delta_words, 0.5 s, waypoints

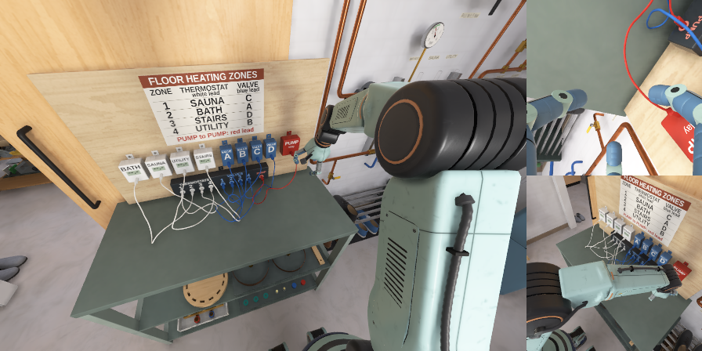R 189 455 582, -10 93 34, -25 -36 90, 72, tips 0 -39 145, 40 23 146, -40 23 146. Base. Camera 685, 0 66 75, 100 0 0

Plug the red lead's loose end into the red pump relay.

R right 30 down 17 near 108 tipnear 2 cw 3 tipright 1 open 8t500491501i501501500m499501500
